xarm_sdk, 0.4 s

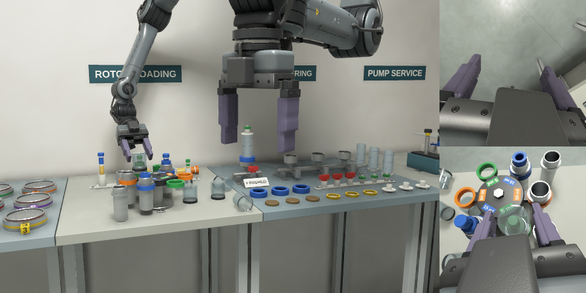R 237 -382 144, 27 77 -58, 95 -32 0, 58. L 505 295 301, 0 0 -100, 0 -100 0, 94. Base. Camera 957 655 394, -71 -68 -18, -69 72 0
right.set_servo_cartesian([236.9, -382.2, 143.8, 179.6, -54.8, 71.6])
right.set_gripper_position(521)
left.set_servo_cartesian([505.0, 294.7, 301.1, -180.0, 0.0, 0.0])
left.set_gripper_position(850)
base.move(0.0, 0.0, 0.0)

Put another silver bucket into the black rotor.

right.set_servo_cartesian([250.8, -372.1, 185.6, 179.3, -49.4, 72.6])
right.set_gripper_position(494)
left.set_servo_cartesian([504.9, 294.4, 300.8, -180.0, 0.0, 0.0])
